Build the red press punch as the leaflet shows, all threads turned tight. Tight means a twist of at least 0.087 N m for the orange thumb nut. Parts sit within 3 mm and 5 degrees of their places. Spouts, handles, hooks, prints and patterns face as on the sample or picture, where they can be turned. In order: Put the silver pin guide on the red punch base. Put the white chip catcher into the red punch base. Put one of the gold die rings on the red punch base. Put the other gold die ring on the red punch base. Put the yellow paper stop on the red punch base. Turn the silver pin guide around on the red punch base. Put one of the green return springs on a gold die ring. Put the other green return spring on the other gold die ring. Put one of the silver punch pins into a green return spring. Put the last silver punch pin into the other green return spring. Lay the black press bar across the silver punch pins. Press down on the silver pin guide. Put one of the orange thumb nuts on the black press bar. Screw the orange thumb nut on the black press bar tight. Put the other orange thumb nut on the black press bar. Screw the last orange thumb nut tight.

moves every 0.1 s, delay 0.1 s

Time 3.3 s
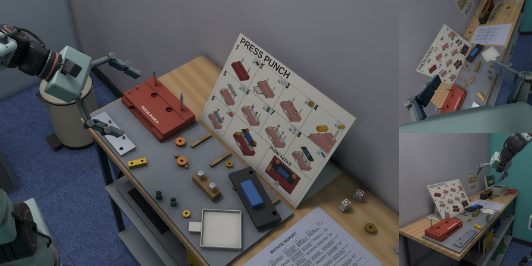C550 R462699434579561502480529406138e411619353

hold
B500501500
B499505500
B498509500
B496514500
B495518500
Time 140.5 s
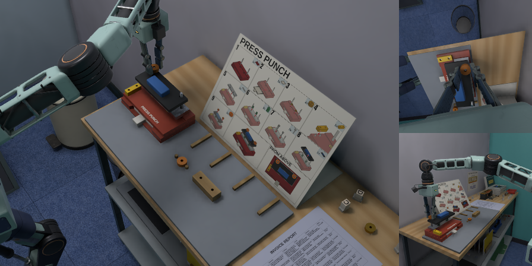C550 R466750525501600500586499552027e439678442

R500500499500557500500e498495500
R500500499500557499500
R500500499500558499500
R500500499500558500500
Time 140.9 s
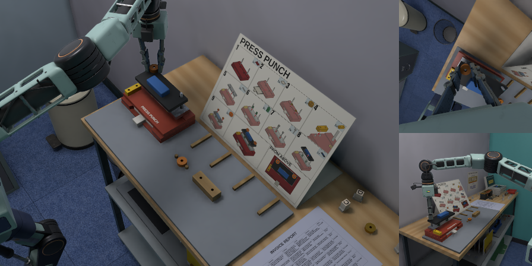C550 R466750525501600500595499468027e437675442

R500500499500558500500
R500500500500557500500
R500500500500557500500
R500500500500558500500
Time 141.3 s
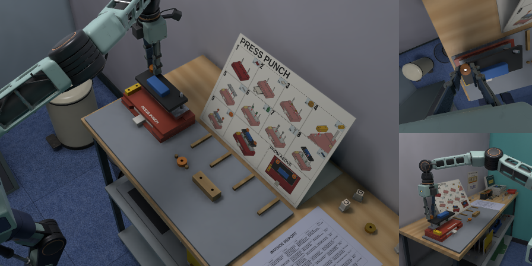C550 R466750525500600500537500407027e435671443

R500500500499559500500
R500500500499557500500
R500500500500558500500
R500500499500558500500
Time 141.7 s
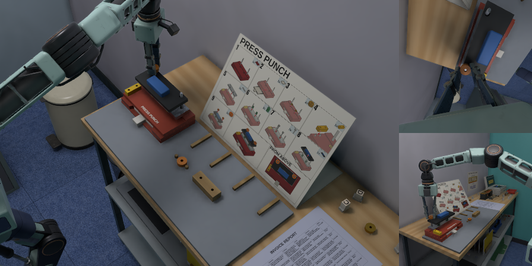C550 R466750525500600500452500412027e432667445

R500500500500558500500
R500500500499558500500e493494504
R500500500499558500500
R500500500500553500508
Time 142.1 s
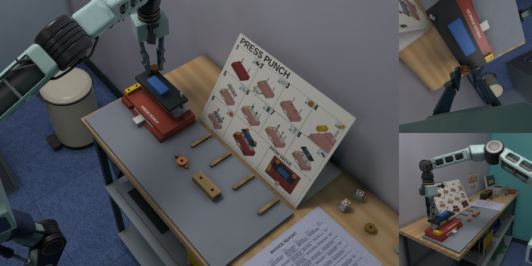C550 R466750525500600501402500481027e429664447

R500499500500534500500
hold
hold
R500501500500496500500
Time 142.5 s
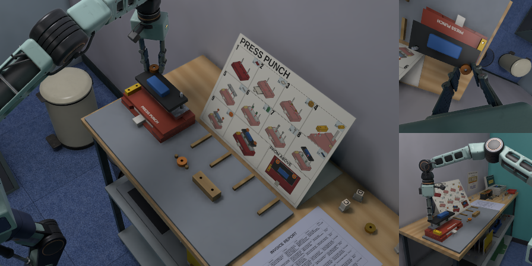C550 R466750525500600501402500522036e428663448

R500501500500476500500
R499500500500454500500
R500499500500444500500
R500500499500442500500
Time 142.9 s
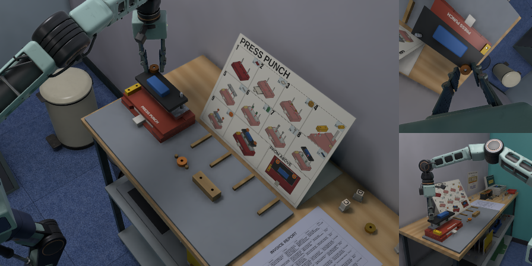C550 R466750525500600501403500476036e430665446

R500501499500442500500
R500500500500442500500
R500500500500442500500
R501500500500442500500
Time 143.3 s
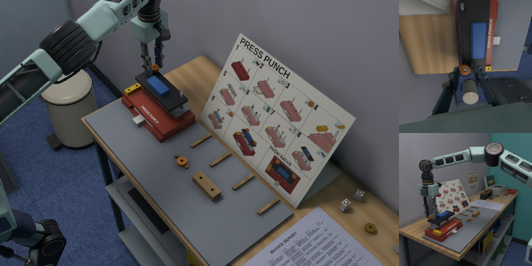C550 R466750525500600500457500410036e433669445

R500500499500442500500
R500500500500442500500
R500500500500443500500
R500500500500443500500
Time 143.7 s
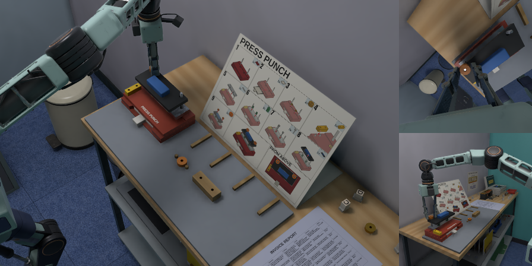C550 R466750525500600500542500409036e436672443

R501500500500442500500
R500500500500442500500
R500500501500443500500e506511496
R500500500500442500500
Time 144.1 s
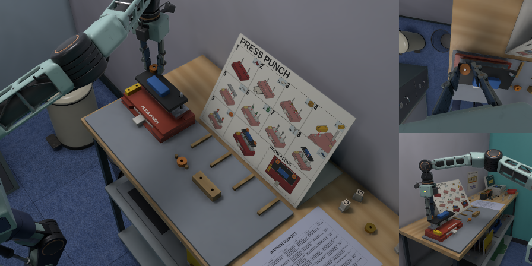C550 R466750525501600500596499474036e438676442

R501501500500443500500
R500500500500442500500
R499500500500442500500
R500500500500442500500
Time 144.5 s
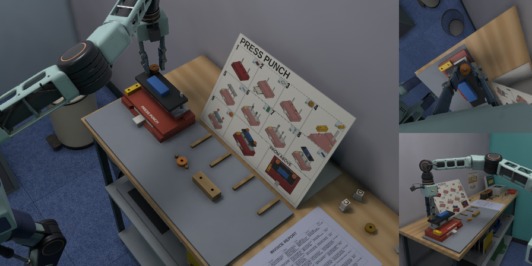C550 R466750525501600500582499557036e440679441

R500500501500443500500
R500500501500442500500
R500500500499442500500
R500500500499442500500
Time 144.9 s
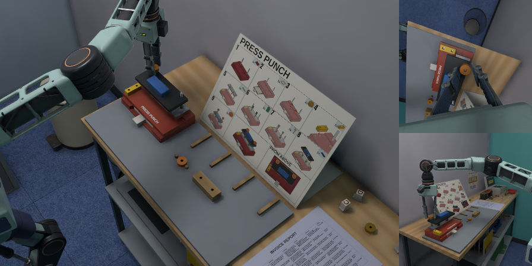C550 R466750525501600501509499600036e441682441

R500500500500442500500
R500500500500442500500
R500500499500442500500
R500500500500446500491e503509500
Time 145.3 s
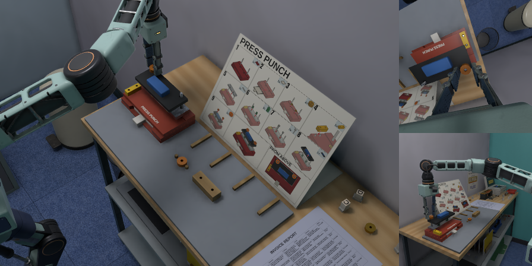C550 R466750525501600501429500571036e442684440

R500500500500467500500
R500500501500487500500
R500500500
hold
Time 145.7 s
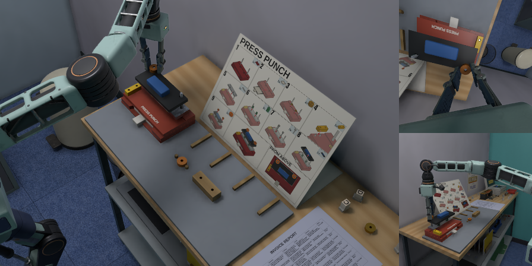C550 R466750525500600501407500536029e442686440

R500500500500501500496
hold
hold
hold
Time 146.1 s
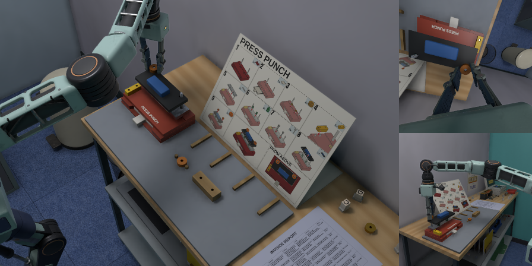C550 R466750525500600501407500537029e442686440

hold
R500501500
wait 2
R500501500500524500500
R500501500500548500500
R500501500500556500500
R500501500500556500500
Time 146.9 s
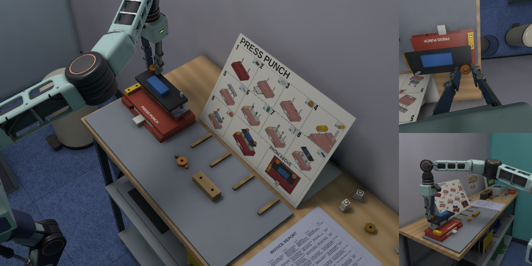C550 R466750525501600501442500581029e442684440

R500501500500557500500
R501501500500558500500
R501501500500558500500e498497501
R501501500500557500500
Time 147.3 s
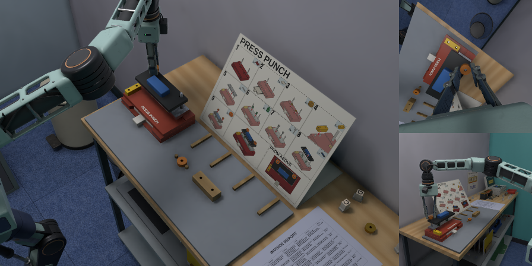C550 R466750525501600500524499597029e441682441

R501501500500557500500
R501501500500557500500
R501501500500557500500
R500501500500557499500
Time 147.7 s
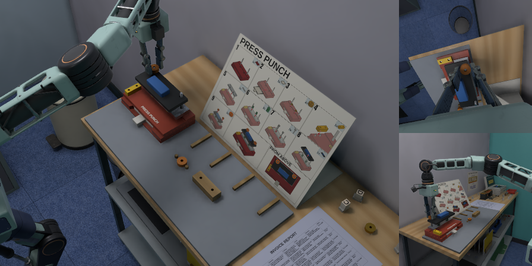C550 R466750525501600500590499544029e439679442

R500501500500557499500
R500501499500557500500
R500501499500558500500
R500501499500557500500e498495502
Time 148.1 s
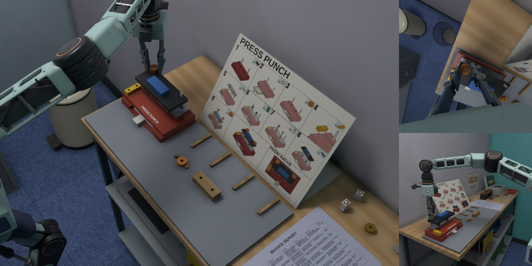C550 R466750525501600500592499461029e437675442

R500501499500558500500
R500501500500558500500
R500501500499558500500
R500501500500557500500
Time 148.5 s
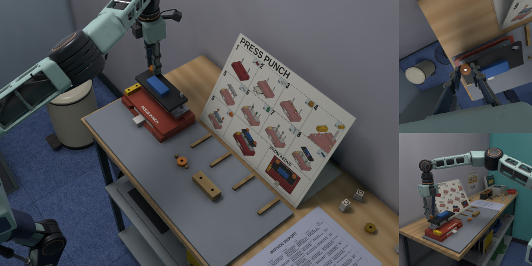C550 R466750525500600500528500404029e435672443

R500501500500557500500
R500501500500557500500
R500501500500557500500
R500501500500558500500
